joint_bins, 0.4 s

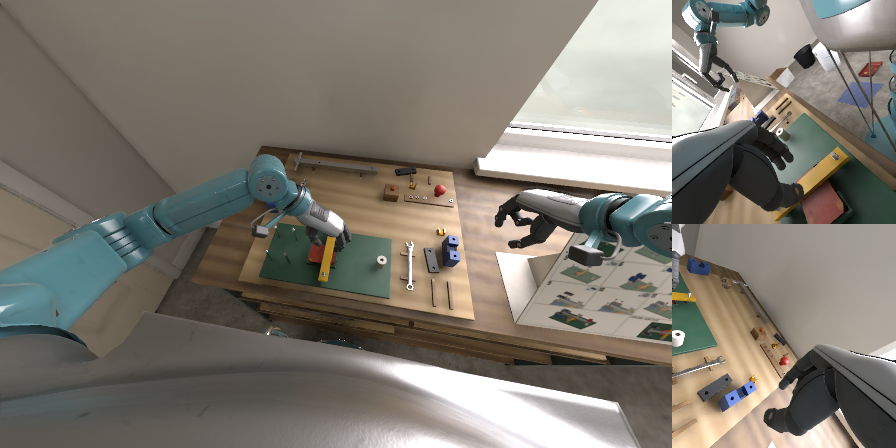R joints 16 65 -10 134 57 -73 25, 411 -290 199, 0 0 -100, 94 35 0, 19, tips 15 23 124, 15 71 126, 7 43 74. L joints 45 38 -57 113 72 -68 -32, 375 73 98, 0 -1 -100, 0 100 -1, 30, tips 15 -24 124, 24 -69 125, 6 -69 126. Torso joints 326. Base. Camera 130 12 588, 53 9 -85, 17 -99 0

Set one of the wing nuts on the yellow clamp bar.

128 128 128 128 128 128 128 51 128 128 128 128 128 128 128 128 128 123 132 133 131 114 134 151 66 128 125 128 128 129 128 128 130 128 128 128 128 128
